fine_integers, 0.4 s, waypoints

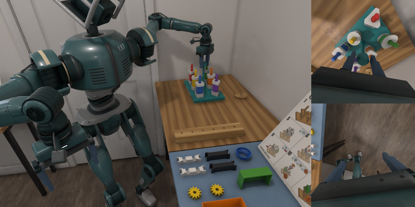R 413 -298 246, 0 0 -100, 0 -100 0, 110. L 110 616 186, 0 0 -100, -1 100 0, 44. Base. Camera 838 -333 660, -68 51 -53, 64 77 -7
41277,-29799,24603,-31397,11,-76,11000,11049,61591,18635,-181,31373,-31,4371,0,0,0

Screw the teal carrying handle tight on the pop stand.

41275,-29794,24557,-31415,3,-9,11000,11018,61553,18647,-13508,28348,-42,4371,-70,-13,-6
